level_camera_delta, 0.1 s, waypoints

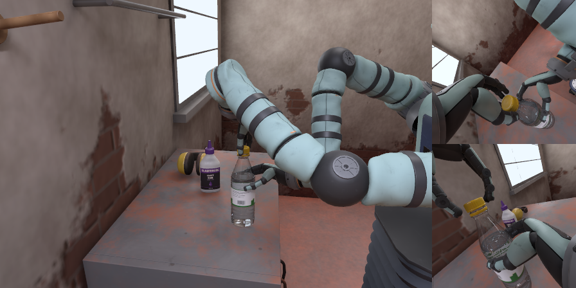R 71 363 722, -92 36 -16, -17 0 98, 50, tips 13 7 105, 17 70 105, 3 70 105. L 66 266 722, 0 100 -1, -32 -1 -95, 39, tips 13 -13 105, 21 -66 106, 6 -65 106. Camera 1383, 0 33 94, 100 1 0

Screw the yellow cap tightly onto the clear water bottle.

R500500501501501500486t501527495i500483497m500490498 L500500500500432500500t500500500i500500500m500500500
